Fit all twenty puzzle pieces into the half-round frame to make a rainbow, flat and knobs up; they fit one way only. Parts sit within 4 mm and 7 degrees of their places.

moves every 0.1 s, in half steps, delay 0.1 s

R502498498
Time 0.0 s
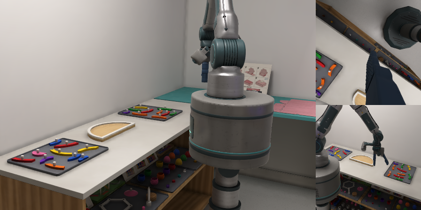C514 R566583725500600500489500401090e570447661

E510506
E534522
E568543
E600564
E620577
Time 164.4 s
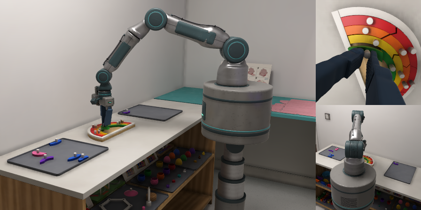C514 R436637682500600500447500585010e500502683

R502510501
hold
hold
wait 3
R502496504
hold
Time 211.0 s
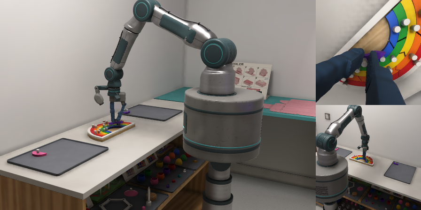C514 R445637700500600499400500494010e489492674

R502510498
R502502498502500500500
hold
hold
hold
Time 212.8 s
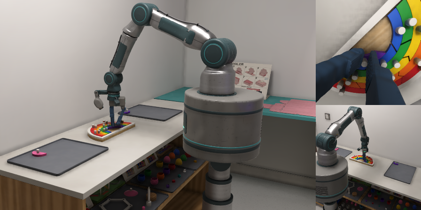C514 R445641700500600500400500495010e488496675

R502504500
R502504498
R502504498
hold
hold
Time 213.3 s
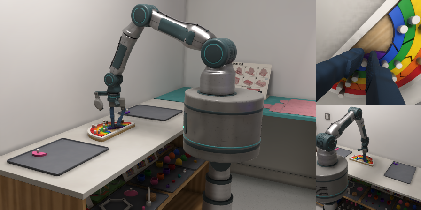C514 R445642701500600500400500495010e488497675

R502500498500500500508
hold
hold
hold
hold
hold
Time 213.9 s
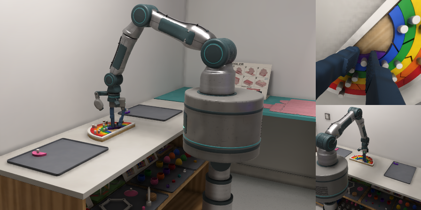C514 R445642701500600500400500495018e488497675

R502496496
R500488496
R500470498
R500448502
R497440524500482502500
R489446560500452500500
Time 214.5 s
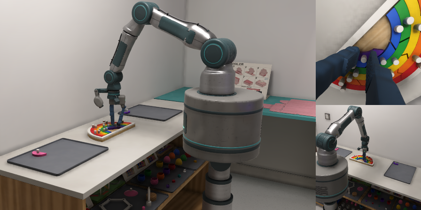C514 R444634702500600500400500491018e490491674

R483462593500426500500
R479482612500410500500
R478494622500402500500
R479498624500398500500
R479498619502402501500
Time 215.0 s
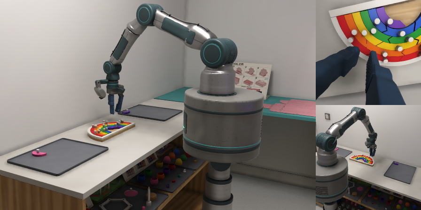C514 R439629728500600500430500428018e494502687

R481500610501408502500
R482502596501420502500
R485508577501434502500
R488512551502456502500
R494516523502480502500
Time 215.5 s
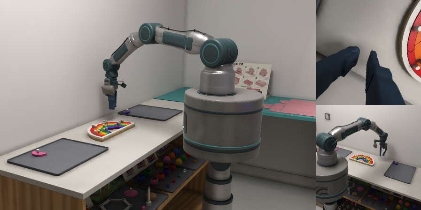C514 R434631755500600499498499400018e496524696

R498512502
R500506496502500500500
hold
hold
hold
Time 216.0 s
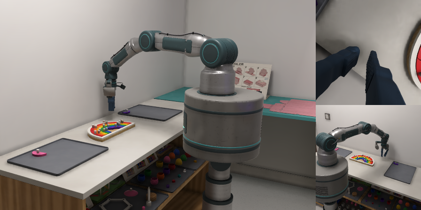C514 R433633756500600500500500400018e495527697

B499496500
B495486500
B491472500
B486458500
B483448500
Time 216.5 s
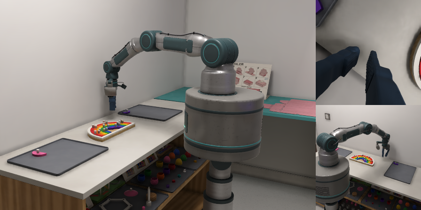C514 R438633766500600500500500400018e500527707

B482444500
B482446500
B484452500
B488462500
B493476499
